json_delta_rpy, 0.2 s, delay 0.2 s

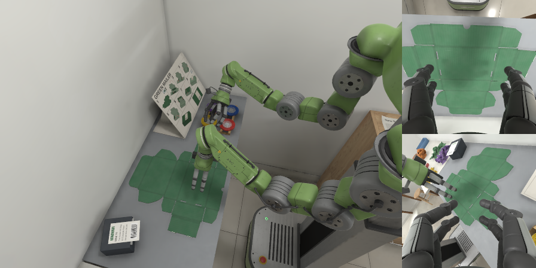R 552 -210 197, 20 74 -64, 63 -60 -49, 40, tips 18 -28 146, 18 28 147, -18 28 147, -18 -28 147. L 538 29 127, 9 0 -100, -1 100 0, 126, tips 18 74 147, 18 -74 147, -18 -74 147, -18 74 147. Base. Camera 401 540 1016, 17 -62 -77, -97 -25 -1

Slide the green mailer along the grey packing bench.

{"right": {"position": {"x": 0.6, "y": -0.4, "z": -0.4}, "grip": 0.32}, "left": {"position": {"x": 2.9, "y": -4.6, "z": -37.3}, "rotation": {"roll": -0.1, "pitch": 2.2, "yaw": -0.5}}}
